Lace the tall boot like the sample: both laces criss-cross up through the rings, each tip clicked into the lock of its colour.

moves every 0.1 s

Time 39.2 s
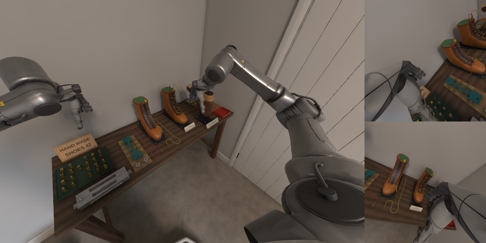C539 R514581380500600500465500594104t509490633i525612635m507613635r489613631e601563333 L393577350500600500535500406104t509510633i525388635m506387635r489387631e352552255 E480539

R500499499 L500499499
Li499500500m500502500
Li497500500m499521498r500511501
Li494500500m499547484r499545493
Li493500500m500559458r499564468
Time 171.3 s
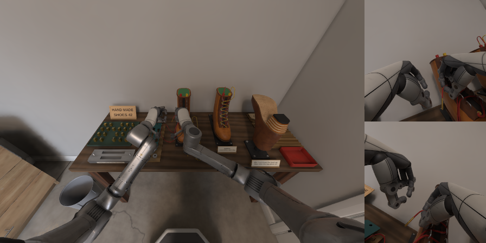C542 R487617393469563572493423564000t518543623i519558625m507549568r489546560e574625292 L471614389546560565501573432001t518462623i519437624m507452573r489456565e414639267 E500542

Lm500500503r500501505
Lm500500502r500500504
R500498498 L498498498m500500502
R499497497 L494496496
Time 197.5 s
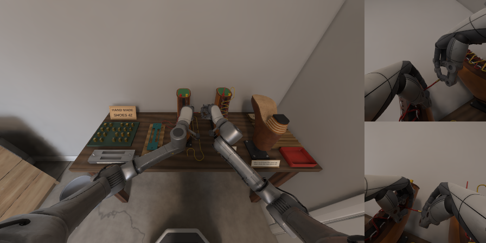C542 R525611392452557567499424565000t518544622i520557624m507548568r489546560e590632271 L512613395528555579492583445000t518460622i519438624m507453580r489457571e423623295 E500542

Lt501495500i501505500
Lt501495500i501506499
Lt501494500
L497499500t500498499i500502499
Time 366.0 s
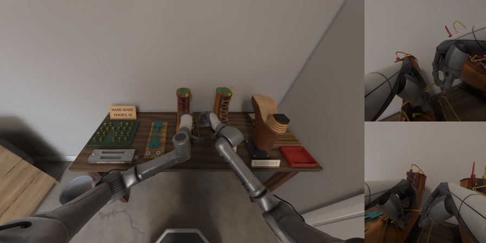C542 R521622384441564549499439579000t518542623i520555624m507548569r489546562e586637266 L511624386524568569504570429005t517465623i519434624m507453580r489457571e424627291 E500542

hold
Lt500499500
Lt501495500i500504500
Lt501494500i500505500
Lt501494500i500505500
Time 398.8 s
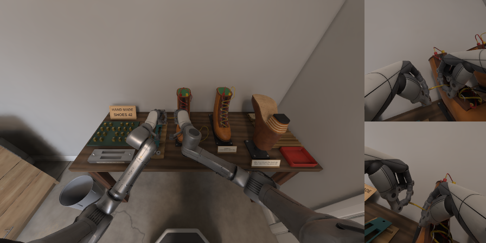C542 R485620389466566567499429570000t519544622i521557624m507547576r489543567e573627290 L472617386546562563501571429000t519456623i520443624m507451569r489453561e415640264 E500542

R505500501m500500497r500500497
R506500500m500500497r500501497
R504500500m500500497r500501497
Rm500500497r500501497 Li500505498
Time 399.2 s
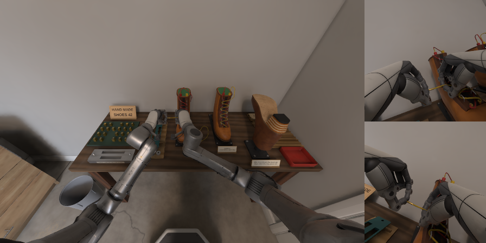C542 R487620390466566567499429570000t519544622i521558625m507547572r489544563e574627290 L472617386547562563501571429000t519456623i520443624m507451569r489453561e415640264 E500542

Rm500500497 Lt502492496i500506498m500500499r500500499
Rm500501497r500501498 Lt502490495i501508496
Lt502489495i501509496
Rr500501499 Li502509495
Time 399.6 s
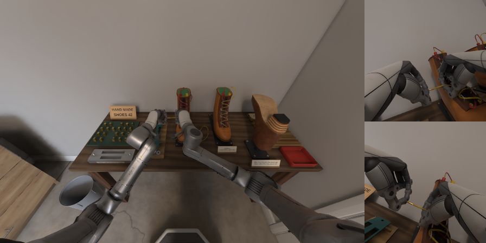C542 R487620390466566567499429570000t519544622i521558625m507548568r489545561e574627290 L472617386547562563501571429000t519456623i519443624m507451568r489453560e416640264 E500542

Rm500501499r500501499 Lt501494498i501504498
Lt500501500i500499500
hold
hold
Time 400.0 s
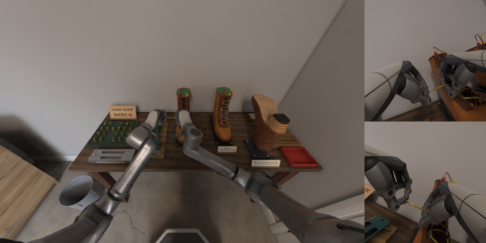C542 R487620390466566567499429570000t519544622i521558625m507549568r489546560e574627290 L471617386546562563501571429000t518456623i519442625m507451568r489453560e415640264 E500542

Lt500502500i500498500m500500501r500501501
Lt499505500i499495500m500501505r500502505
Lt499508499i499492499m500501504r500501506
Lm499502508r500501506
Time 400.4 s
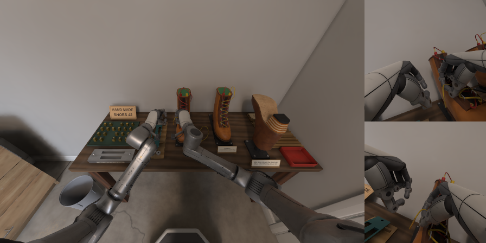C542 R487620390466566567499429570000t519544622i521558625m507549568r489546560e574627290 L471617386546562563501571429002t518462622i519436624m507452572r489455565e415640264 E500542

Lt499504500r500501506
Li500499500m500499504
L498498498m500500502r500501503
R501498498 L494497497m500500502
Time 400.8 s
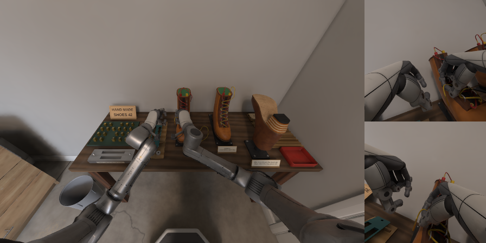C542 R487620390466566567499429570000t519544622i521558625m507549568r489546560e574627290 L471617386546562563501571429006t517465622i518433624m507452577r489456570e415640264 E500542

R501497496497499497500 L491495494501501503500m500501503r500500501
R500496495493498492500e511483518 L489494491503502506500m500500502r500500501
R498495495491493487500 L493495489507505512500m500500502
R498495495490488483500 L500499489511508519500
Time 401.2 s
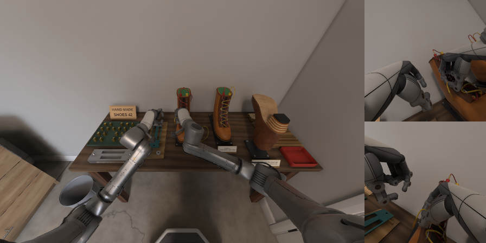C542 R487619388472577558484437576000t519544622i521558625m507549568r489546560e579620296 L467615383541564565488575435005t517465622i518433624m507453580r489456571e407638263 E500542

R499494495489484481500 L506501488513509525500
R499494496489481481500 L508501487514510527500
R499494498490480482500 L508501487514511527500
R499494499491479483500 L508502487514511528500
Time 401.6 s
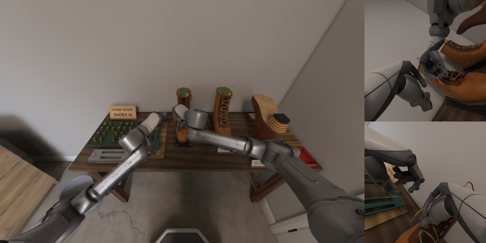C542 R487618386482590539448457574000t519544622i521558625m507549568r489546560e588600310 L469616378525563574449574455005t517465622i518433624m507454580r489456571e393631265 E500542

R499494499491478485500e513437528 L509503488515510528500
R500495500492477486500e508437524 L511503490514510527500
R501495501494476487500e502438521 L513503493514511527500
R500495501495475488500 L516503497514511527500
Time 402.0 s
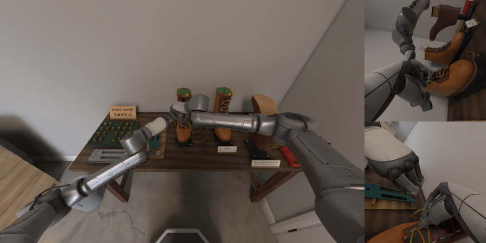C542 R487618386490596527422476557000t519544622i521558625m507549568r489546560e591574320 L473617375514554583421556476005t517465622i518433624m507454580r489456571e383621271 E500542

R500496500496475489500 L518504500513510526500
R501496501497474491500t500506498i500493496 L520503502513510526500
R501497500498475493500 L520503502513510526500
R500497499499477495500 L519504502513510526500
